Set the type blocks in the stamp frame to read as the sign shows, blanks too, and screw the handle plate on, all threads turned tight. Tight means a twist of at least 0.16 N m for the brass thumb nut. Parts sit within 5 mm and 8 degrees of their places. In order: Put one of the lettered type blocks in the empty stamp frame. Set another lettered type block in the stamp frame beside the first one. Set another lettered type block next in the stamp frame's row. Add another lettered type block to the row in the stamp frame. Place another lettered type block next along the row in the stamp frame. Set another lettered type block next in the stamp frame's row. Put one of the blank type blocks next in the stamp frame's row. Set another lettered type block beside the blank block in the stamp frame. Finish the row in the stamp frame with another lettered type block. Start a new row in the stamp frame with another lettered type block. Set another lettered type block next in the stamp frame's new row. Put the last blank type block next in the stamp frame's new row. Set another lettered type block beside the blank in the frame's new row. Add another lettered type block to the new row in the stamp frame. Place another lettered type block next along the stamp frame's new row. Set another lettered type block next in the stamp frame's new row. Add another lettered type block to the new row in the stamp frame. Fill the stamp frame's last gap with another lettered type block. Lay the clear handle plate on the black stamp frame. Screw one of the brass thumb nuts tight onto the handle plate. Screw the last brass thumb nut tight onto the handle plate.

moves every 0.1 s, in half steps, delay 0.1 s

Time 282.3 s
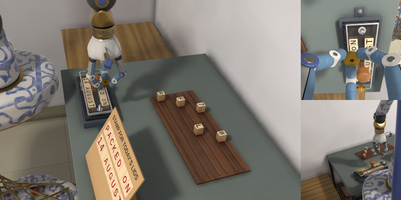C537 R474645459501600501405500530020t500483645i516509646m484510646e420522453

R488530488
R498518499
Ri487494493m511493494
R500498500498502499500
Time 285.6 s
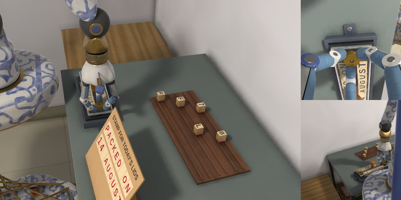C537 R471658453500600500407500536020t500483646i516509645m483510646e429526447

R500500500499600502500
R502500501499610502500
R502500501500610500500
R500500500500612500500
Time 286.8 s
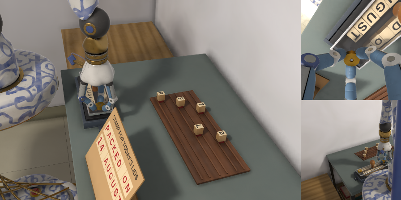C537 R470658453500600500593500536020t500483646i516508645m484509645e430525461

R504500497500614500500
R503500499500614500500e507504530
R503502499499614502500i487496494m510495495
R503502499499612502500
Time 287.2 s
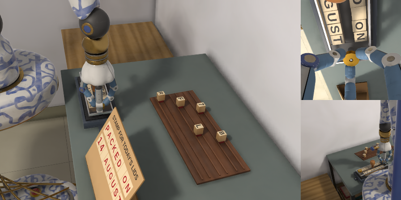C537 R471658453500600500593500462020t500482646i516508645m483508645e431525466

R501500498498612499500
R501500498498612499500
R501502498499614502500
R501502498499614502500
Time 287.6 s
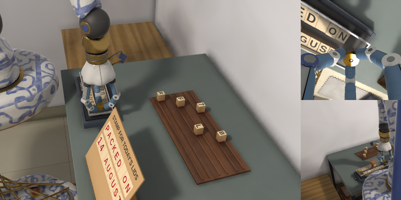C537 R471658453500600500521500402020t500482646i515508645m483508645e432526472

R499500497499612502500
R499502497499610502500
R500502500500612500500
R500500500497612501500
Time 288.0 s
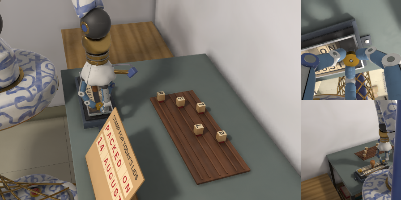C537 R471658453499600501439500421020t500483646i515509645m483509645e434528479

R498502499499612502500
R500502500499612502500
R499502502499606502500
R499502502500564500500
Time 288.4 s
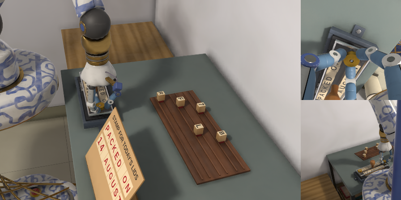C537 R471658452500600500400500495020t500483646i515509645m483509645e435531488

R499500502500522500500
hold
Rt500509495i488494494
hold
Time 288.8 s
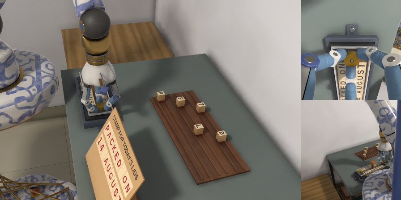C537 R471658452500600500403500524020t500483646i516509645m483509645e436533491

R499502502t500507497i491495496m508495497
Rt500502499i497498499m503498499
R499500502500496500500t500499500i500501500m499500500
R499500502500490500500t500499500i501501500m499501500
R499502502500484500500t500498500i501501500m498501500
R500502500500466500500t500498500i502501500m498502500
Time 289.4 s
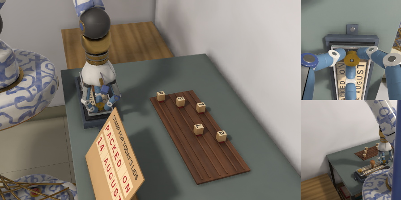C537 R471658453500600500402500521023t500482646i517510646m482510646e435533491

R500500500500444500500t500498500i502501500m498501500
R500498500500420500500m499500500
R500498500501400498500t500497500
R501500498501394498500m500501500
